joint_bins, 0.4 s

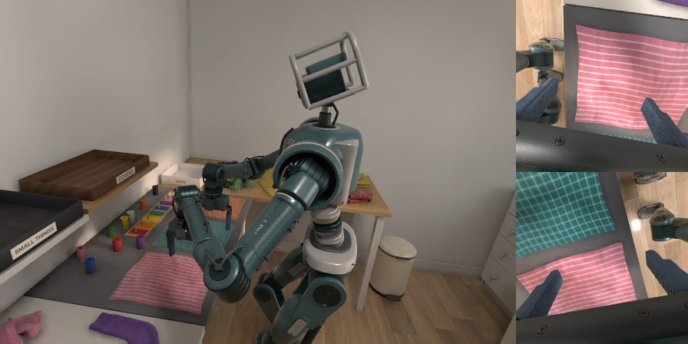R joints 55 6 -70 95 55 -106 -11, 383 44 155, 0 1 -100, -100 1 0, 110. L joints 34 50 -42 119 60 -104 -40, 380 242 151, 0 0 -100, 100 -1 0, 110. Torso joints 448. Base. Camera 18 938 732, 21 -91 -35, -97 -25 6

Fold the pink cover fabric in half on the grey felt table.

128 128 128 129 128 128 128 255 128 128 128 129 128 128 129 255 128 199 137 148
